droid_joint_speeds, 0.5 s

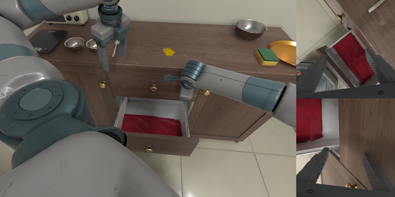R joints 83 -16 -104 80 -122 65 -17, 565 316 686, 39 29 -87, 73 48 48, 77. L joints 86 95 -69 135 95 -109 -37, 332 520 873, -2 17 -99, 97 22 2, 90. Torso joints 528. Camera 104 61 1248, 41 47 -78, 75 -66 0

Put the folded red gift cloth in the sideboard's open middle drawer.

[0.15, 0.24, 0.07, 0.57, 0.00, 0.20, 0.25, 0.30, 0.00, 0.00, 0.00, 0.00, 0.00, 0.00, 0.00, 0.30, 0.000]
